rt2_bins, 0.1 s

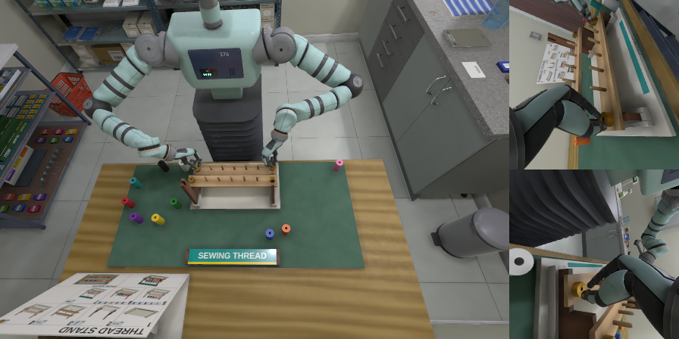R 374 -107 107, 32 28 -91, -60 80 4, 1, tips 13 29 105, 13 49 105, 6 37 62. L 372 202 104, 35 21 -91, -57 82 -3, 1, tips 13 -29 105, 13 -49 105, 6 -36 62. Base. Camera 830 178 913, -48 -5 -88, -1 100 -5

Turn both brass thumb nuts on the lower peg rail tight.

0 128 127 128 129 128 164 249 128 128 128 128 128 128 128 128 128 129 127 128 128 127 166 250 128 128 128 128 128 128 128 128 128 128 128 128
